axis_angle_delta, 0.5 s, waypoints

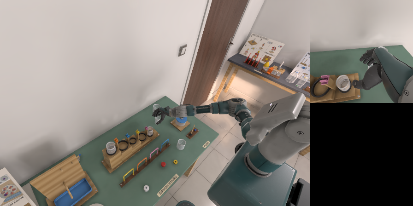R 621 -178 122, 24 51 -83, 90 -43 0, 62, tips 15 8 124, 21 85 126, 4 85 125, -12 86 122, -28 88 109. Base. Camera 138 408 1005, 47 -54 -69, -70 -71 8

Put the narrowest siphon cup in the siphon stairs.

position: 1.5 -7.0 -2.2; rotation: -0.01 0.02 -1.00 24.5; gripper: 6.2; thumb: 0.0 0.0 0.0; index: 0.0 0.0 0.0; middle: 0.0 0.0 0.0; ring: 0.0 0.0 0.0; little: 0.0 0.0 0.0
base: 0.0 0.0 0.0
